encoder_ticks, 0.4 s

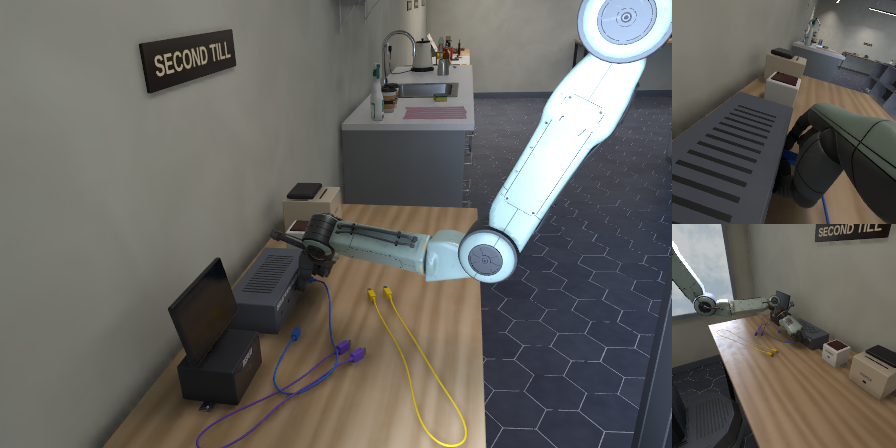R joints 11 17 75 -39 -67 94, 675 -228 26, 38 -6 -92, 0 -100 6, 10, tips 20 36 128, 24 76 131, 8 54 75, -14 52 67. Torso joints 711. Base. Camera 228 865 668, 29 -88 -38, -96 -29 -5
2168,2246,2896,1601,1285,3120,10,20,36,128,24,76,131,8,54,75,-14,52,67,711,0,0,2048

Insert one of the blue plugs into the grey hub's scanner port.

2183,2216,2939,1629,1303,3099,10,20,37,128,24,77,131,8,53,78,-14,51,69,711,0,0,2048
